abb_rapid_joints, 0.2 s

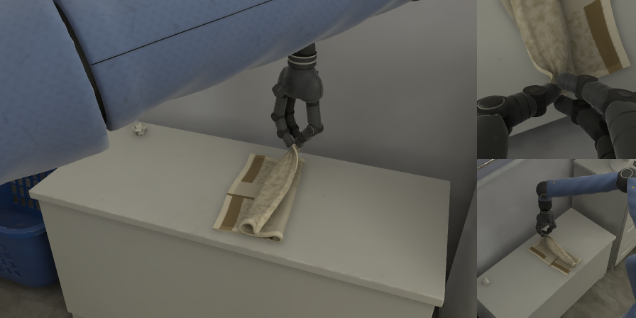R joints 103 39 -118 82 -72 12 70, 878 -349 558, 0 0 -100, 45 89 0, 0, tips 0 -8 174, 15 9 176, -15 8 176. Torso joints 347. Camera -102 -590 1120, 79 31 -53, 36 -93 0
MoveAbsJ [102.9,38.7,-117.5,82.2,-72.3,12.1,69.8], vmax, fine, tool0;
g_MoveTo 0.0;
Set_thumb [0.0,-8.1,174.0];
Set_index [15.2,9.3,176.1];
Set_middle [-15.2,7.8,176.2];
Set_torso [346.8];

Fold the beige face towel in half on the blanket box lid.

MoveAbsJ [101.4,36.8,-115.3,81.4,-72.8,11.1,78.7], vmax, fine, tool0;
Set_thumb [0.0,-2.7,171.8];
Set_index [15.2,3.3,174.1];
Set_middle [-15.2,3.1,174.3];
